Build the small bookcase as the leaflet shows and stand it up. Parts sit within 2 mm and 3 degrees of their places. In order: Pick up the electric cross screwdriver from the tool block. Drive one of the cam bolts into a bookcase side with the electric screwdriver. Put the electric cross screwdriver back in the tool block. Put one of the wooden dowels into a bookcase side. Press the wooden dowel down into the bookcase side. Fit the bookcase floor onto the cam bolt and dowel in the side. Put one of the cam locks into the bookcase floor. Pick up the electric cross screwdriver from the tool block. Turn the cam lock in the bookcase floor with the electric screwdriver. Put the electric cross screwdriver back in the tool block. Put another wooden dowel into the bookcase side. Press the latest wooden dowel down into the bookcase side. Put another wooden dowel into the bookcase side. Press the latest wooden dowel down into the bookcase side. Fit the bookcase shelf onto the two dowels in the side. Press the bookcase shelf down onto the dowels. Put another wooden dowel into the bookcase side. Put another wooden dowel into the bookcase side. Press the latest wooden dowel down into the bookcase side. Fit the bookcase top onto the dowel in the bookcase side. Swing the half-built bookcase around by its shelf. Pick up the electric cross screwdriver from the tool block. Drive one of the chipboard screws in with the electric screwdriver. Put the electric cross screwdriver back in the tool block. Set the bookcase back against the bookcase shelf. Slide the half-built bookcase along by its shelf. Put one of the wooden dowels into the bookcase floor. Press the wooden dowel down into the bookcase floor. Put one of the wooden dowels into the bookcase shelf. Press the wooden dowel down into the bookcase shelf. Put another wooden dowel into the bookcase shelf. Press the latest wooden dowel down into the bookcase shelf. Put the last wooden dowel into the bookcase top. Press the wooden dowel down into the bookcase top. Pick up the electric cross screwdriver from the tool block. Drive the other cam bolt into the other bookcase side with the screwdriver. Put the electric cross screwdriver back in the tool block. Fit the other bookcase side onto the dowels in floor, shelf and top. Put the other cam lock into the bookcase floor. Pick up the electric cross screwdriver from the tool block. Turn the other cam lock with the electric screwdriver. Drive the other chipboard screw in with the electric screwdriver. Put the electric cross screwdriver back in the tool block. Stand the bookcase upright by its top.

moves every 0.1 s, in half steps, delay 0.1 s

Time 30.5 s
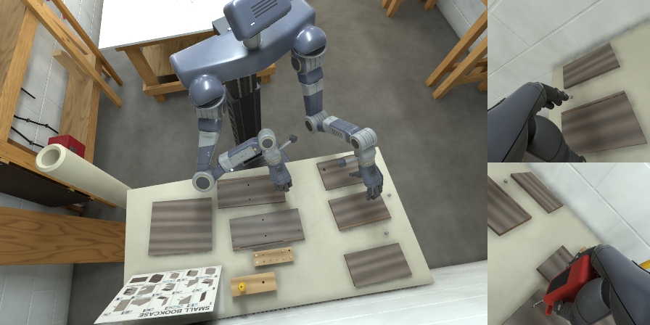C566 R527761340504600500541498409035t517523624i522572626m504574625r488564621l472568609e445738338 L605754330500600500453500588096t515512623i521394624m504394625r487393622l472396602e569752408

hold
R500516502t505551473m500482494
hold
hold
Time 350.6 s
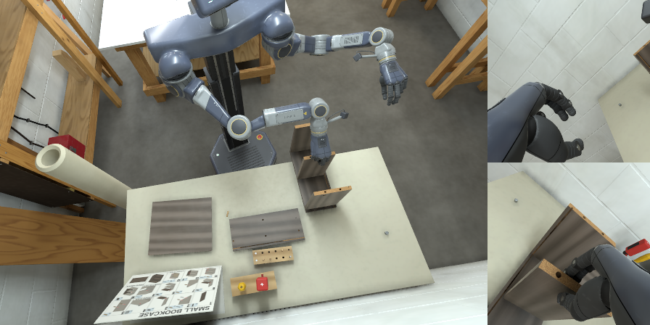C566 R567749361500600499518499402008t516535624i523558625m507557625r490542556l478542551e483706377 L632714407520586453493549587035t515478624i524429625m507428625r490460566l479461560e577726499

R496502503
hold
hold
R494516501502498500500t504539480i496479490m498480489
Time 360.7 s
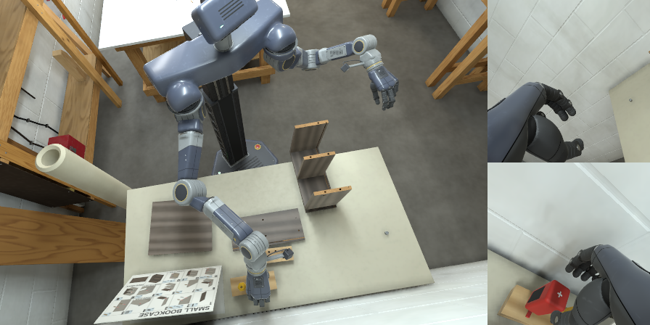C566 R502745239500600500507500400062t515509624i521586626m504585625r488586622l473588609e440709315 L625714401530586458475549583035t515478624i524429625m507428625r490460566l479461560e567736486

R494544503
R494556503500502498500
R496560503
R496562503
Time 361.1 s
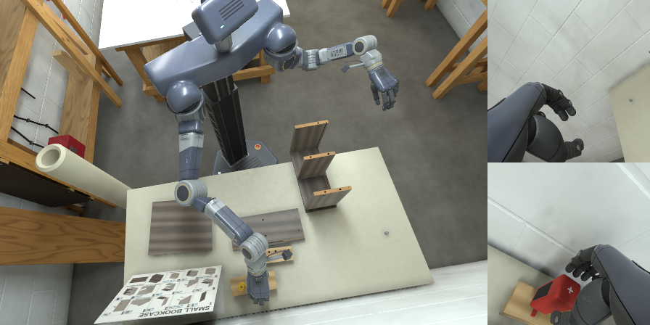C566 R501757239500600500505500400062t515509624i521586626m504585625r488586622l473588609e439714317 L625714401530586458475549583035t515478624i524429625m507428625r490460566l479461560e568736486

R498562502
R498556502
R498546502e505512505
R498526502
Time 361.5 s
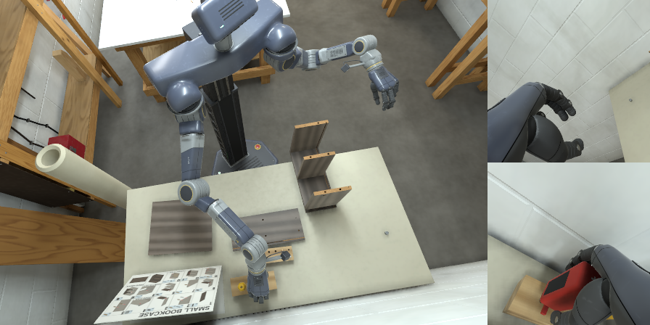C566 R501769239500600500505500400062t515509624i521586626m504585625r488586622l473588609e440719319 L625714401530586458475549583035t515478624i524429625m507428625r490460566l479461560e568736486

hold
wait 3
R498498500
Rt500505500i500496500m500495500r500495500l500495500
hold
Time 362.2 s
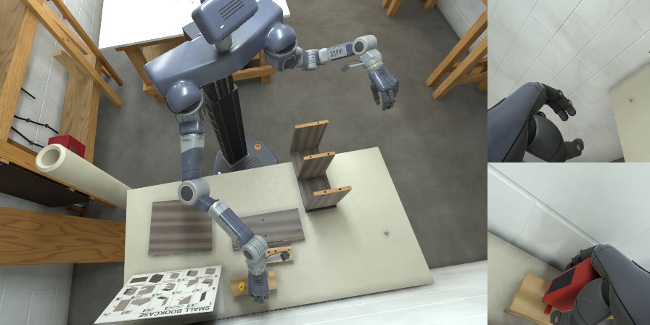C566 R501771239500600500505500400062t515509624i521586626m504585625r488586622l473588609e440719319 L625714401530586458475549583035t515478624i524429625m507428625r490460566l479461560e568736486

Rt500505500i500496500m500495500r500495500l500495500
Rt500504500i500495500m500495500r500495500l500495500
Rt500504500i500495500m500495500r500495500l500495500
Rt500504500i500495500m500495500r500495500l500495500
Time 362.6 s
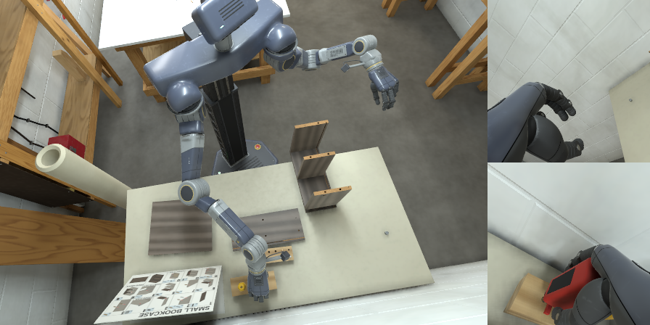C566 R501771239500600500505500400049t515515624i521579626m504578625r488579622l473580609e440719319 L625714401530586458475549583035t515478624i524429625m507428625r490460566l479461560e568736486

Rt500504500i500495500m500495500r500495500l500495500
Rt500504500i500495500m500495500r500495500l500495500
Rt500504500i500494500m500498500r500495500l500495500
Rt500501500i500499500r500495500l500496500
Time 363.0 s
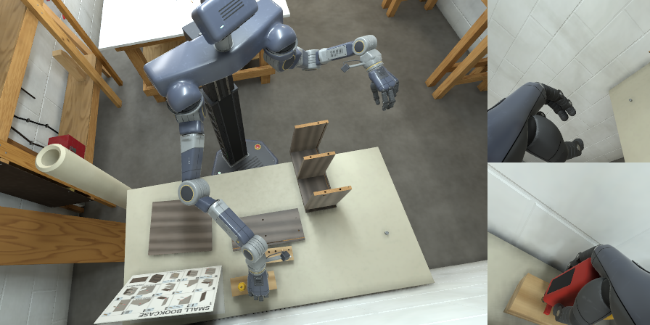C566 R501771239500600500505500400040t515519624i521574626m504574626r488573622l473574609e440719319 L625714401530586458475549583035t515478624i524429625m507428625r490460566l479461560e568736486

Rt502521495i500489497m500494498
Rt504540485i500478493m500488496
Rt506552474i499470489m500484494r500492498
Rt506550475i499471490
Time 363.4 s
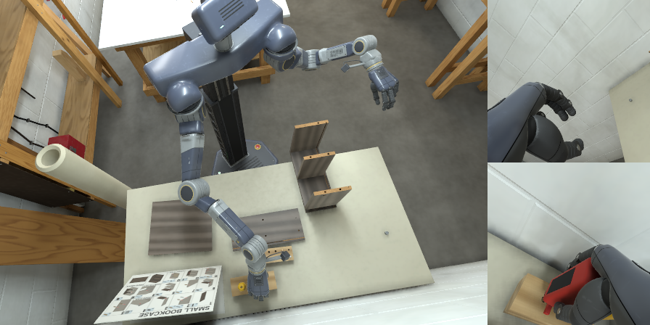C566 R501771239500600500505500400036t515522624i521573625m504573625r488570622l473571609e440719319 L625714401530586458475549583035t515478624i524429625m507428625r490460566l479461560e568736486

Rt506551474i500469489m501482494r501492498l500498500
Rr501492498
Rl500498500
hold
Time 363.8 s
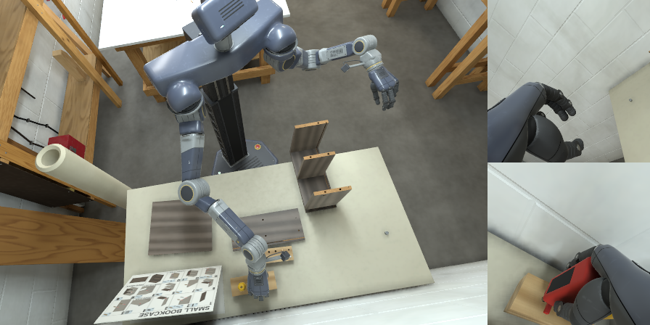C566 R501771239500600501505500400035t515523624i524572625m505573625r488564621l473569609e440719319 L625714401530586458475549583035t515478624i524429625m507428625r490460566l479461560e568736486

Rt506551473i496469488m500481493r500501501
Rr500503501
R498496500
R498476500
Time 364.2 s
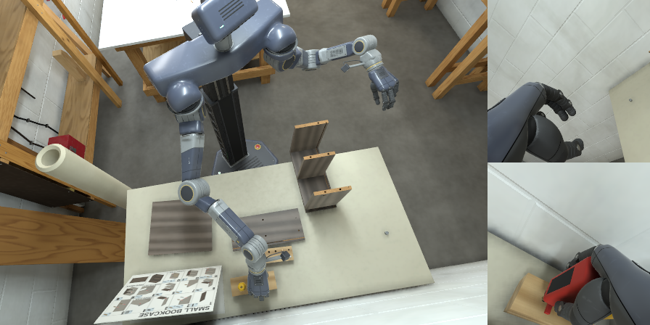C566 R501771239500600500505500400035t515523624i522573625m505574625r488563621l473568609e440719319 L625714401530586458475549583035t515478624i524429625m507428625r490460566l479461560e568736486

R498454500
R498440500498500500500
R498434502
R498434502
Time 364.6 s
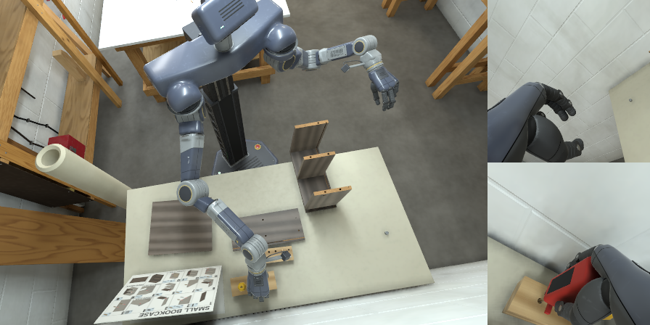C566 R501762239500600500505500400035t515523624i521573625m505574625r488564621l473568609e439716317 L625714401530586458475549583035t515478624i524429625m507428625r490460566l479461560e568736486

R497440504
R489462524t508550473r501500500e479490497
R482482549e462508505
R484496573500496500500e455526514
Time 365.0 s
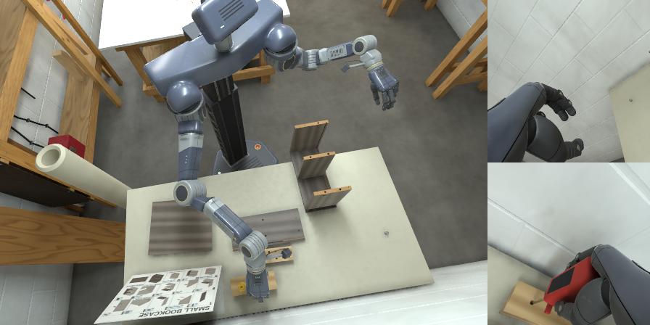C566 R500752242500600500505500400035t515523624i521573625m505574625r488563621l473568609e434714317 L625714401530586458475549583035t515478624i524429625m507428625r490460566l479461560e568736486

R487502584500492500500e456534520
R485516587498490502500e455538524
R485524583498490502500i499468488r500502501e457540528
R485524569498490500500e465536527
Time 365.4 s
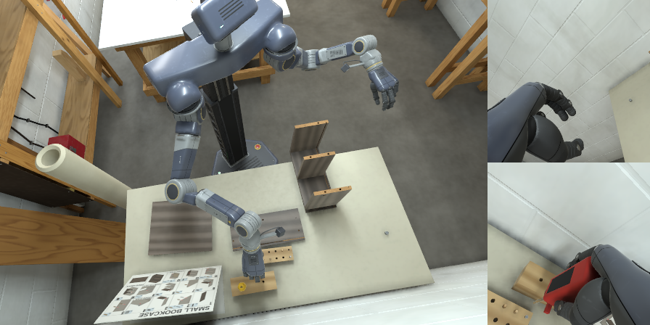C566 R497754260499600498511498401035t516523624i522573625m505574625r488563621l473568609e424723322 L625714401530586458475549583035t515478624i524429625m507428625r490460566l479461560e568736486

R487518550500492500500e475526522
R492510527e487512512
R497502510r500499499
hold
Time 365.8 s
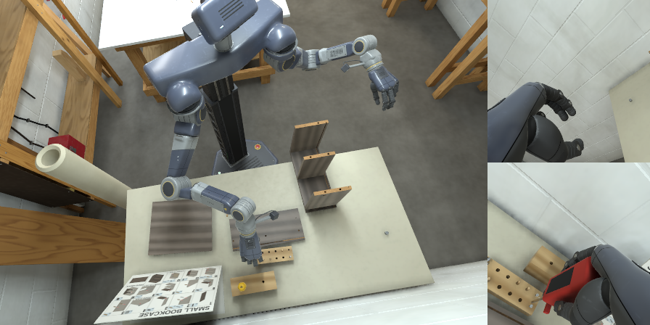C566 R495758269499600498515498401035t516523624i526572625m506574625r488565622l473568609e420726326 L625714401530586458475549583035t515478624i524429625m507428625r490460566l479461560e568736486

hold
Rr500496499
hold
hold
